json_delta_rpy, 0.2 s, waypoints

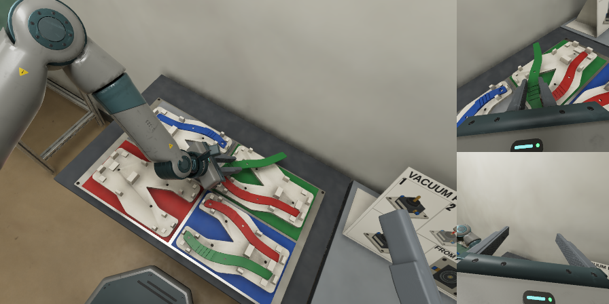R 457 -306 569, 87 50 -7, 47 -85 -24, 128. L 648 -38 61, 63 -41 -66, -55 -83 -1, 30. Base. Camera 290 -113 803, 46 14 -88, 49 -86 13

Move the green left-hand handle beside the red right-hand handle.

{"right": {"position": {"x": 0.5, "y": 0.4, "z": -0.1}, "rotation": {"roll": -0.1, "pitch": 0.1, "yaw": 0.0}}, "left": {"position": {"x": 36.1, "y": -27.1, "z": -3.6}, "rotation": {"roll": -0.2, "pitch": 0.0, "yaw": -23.7}, "grip": 0.16}, "base": {"forward": -0.1, "left": 0.0, "turn_left": 0.0}}
